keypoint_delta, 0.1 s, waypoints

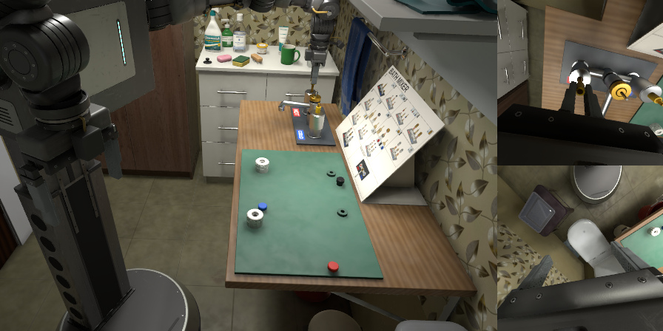R -229 350 416, 0 100 0, 44 0 90, 110. L 270 527 1332, 0 100 0, -2 0 -100, 16. Base. Camera 1561, 2 58 82, 100 -4 0

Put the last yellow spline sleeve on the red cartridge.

R500500500 L499515500502500507502500493 B500500501
